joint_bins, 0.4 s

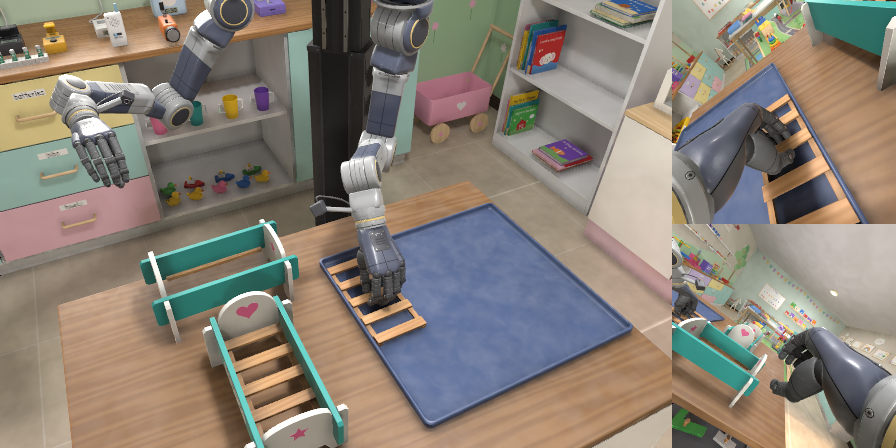R joints 47 41 -35 83 90 -73 -58, 572 -195 998, 37 52 -77, 43 63 64, 34, tips 15 22 125, 21 72 125, 4 71 126, -12 71 122, -27 74 109. L joints -21 13 30 99 -25 -74 37, 508 300 800, 11 -4 -99, -69 -72 -5, 16, tips 15 -33 123, 21 -63 125, 4 -64 124, -13 -63 122, -27 -61 109. Torso joints 556. Base. Camera 1225 517 1609, -71 -29 -64, -37 93 -1

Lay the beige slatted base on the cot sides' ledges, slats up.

128 128 128 128 128 128 128 91 128 128 128 128 128 128 128 128 128 128 128 128 128 128 128 129 132 128 134 128 120 123 3 128 128 128 128 128 128 128 128 128 128 128 128 128 128 128 128 128 128 128
